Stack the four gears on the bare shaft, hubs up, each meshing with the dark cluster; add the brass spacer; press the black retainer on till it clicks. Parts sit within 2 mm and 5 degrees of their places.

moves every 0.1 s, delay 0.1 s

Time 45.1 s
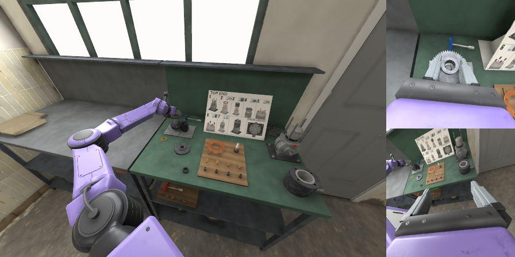C537 R593553234504550587596521484094e590593135 L467612444528559575594501465043e408578330 E543538

hold
L500497498
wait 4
L499503499500500499500
L499508500500499499500
L498514500
L499517500
L499520499
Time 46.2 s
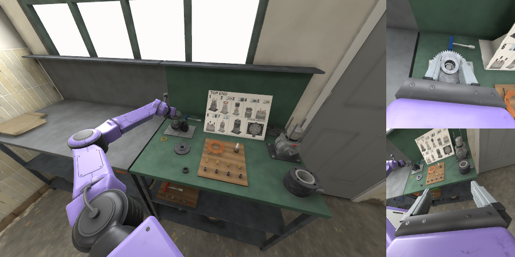C537 R593553234504550587596521484094e590593135 L467615444528559576594500465043e408578330 E543538

L500523499
L500522499
L500521499
L500518498
L500514498
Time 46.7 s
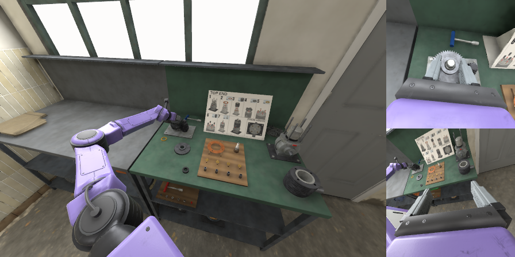C537 R593553234504550587596521484094e590593135 L466624444528559576594500466043e409579331 E543538

L500508498
L500504499
hold
L500499499
hold
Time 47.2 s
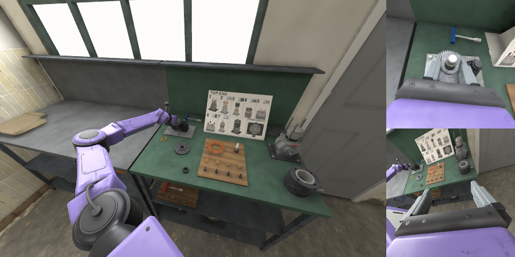C537 R593553234504550587596521484094e590593135 L466628444528559576594500466043e409579331 E543538

hold
L500499499500500500510
L500499499500500500509
hold
hold
L498499496
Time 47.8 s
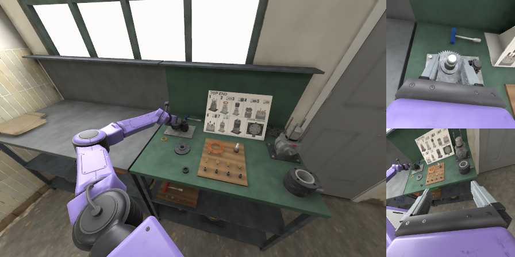C537 R593554234504550587596521484094e590593136 L466628444528559576594500466052e409579331 E543538

L496493489
L493486476
L491479461
L496482448500500500503
L507491440499499500500
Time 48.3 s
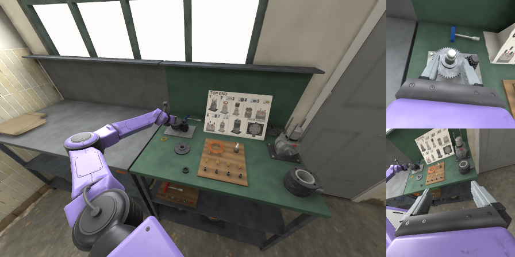C537 R593554234504550587596521484094e590593135 L465625438528559576594500466052e404580327 E543538

L519504437498498501503
L528513437
L532519438498497501503
L533521438498497500500
L530523444498497500500
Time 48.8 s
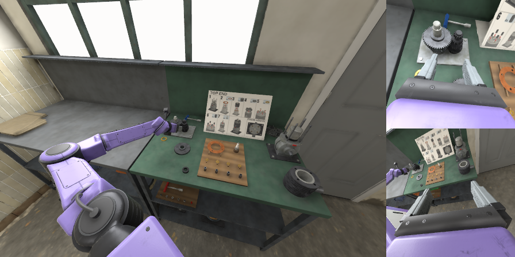C537 R593554234504550587596521484094e590593136 L471625414526560575595501468061e396582316 E543538

L526525453498498500500e500496502
L519526466e503496505
L511524480
L506519491
L501512497
